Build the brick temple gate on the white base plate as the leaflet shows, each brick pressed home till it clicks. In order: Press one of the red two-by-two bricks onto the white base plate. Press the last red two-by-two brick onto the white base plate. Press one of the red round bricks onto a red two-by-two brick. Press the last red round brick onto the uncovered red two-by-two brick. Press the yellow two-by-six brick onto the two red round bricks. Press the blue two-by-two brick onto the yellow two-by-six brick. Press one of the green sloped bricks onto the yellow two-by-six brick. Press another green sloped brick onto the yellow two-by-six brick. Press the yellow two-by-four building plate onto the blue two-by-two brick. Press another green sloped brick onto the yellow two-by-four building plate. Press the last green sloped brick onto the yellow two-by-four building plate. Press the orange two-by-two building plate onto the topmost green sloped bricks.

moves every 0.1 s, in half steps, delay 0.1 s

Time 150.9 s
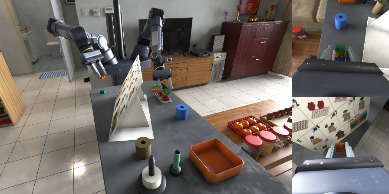C528 R442574448548584473451500413031e360520520 L528603463524565428405500468054e515508560

L495452504500518500500
L493464518500530500500
L494480529501536502500
L491486532498538501490
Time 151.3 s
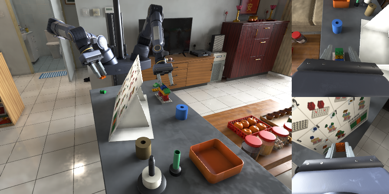C528 R442574448548584473451500413031e360520520 L527594463515566426402500480054e516502565

L492490533498538501500
L492490533498536501500
L489490533500538500500
L491490534500538500500
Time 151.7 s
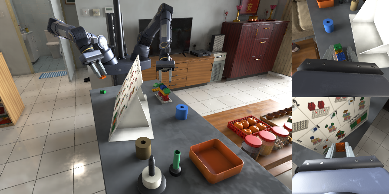C528 R442574448548584473451500413031e360520520 L525591470494565424400500508044e533502574

L491492534498536501500
L493492535498536501500
L492492536500536500500
L492492536501536502500
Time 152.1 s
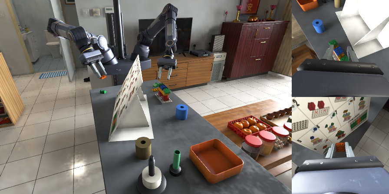C528 R442574448548584473451500413031e360520520 L523590477473565429406500535044e541503581

L492496536501536502500
L492498536500536500500
L491498539498538501500
L495500536498536501500
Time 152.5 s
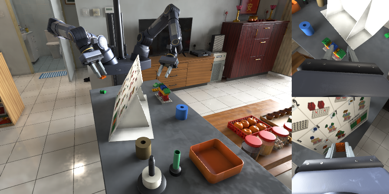C528 R442574448548584473451500413031e360520520 L521589485455565439420500560044e544503583

L493504538500536500500
L493506538500536500500
L493512538501536502500
L493518538501536502500
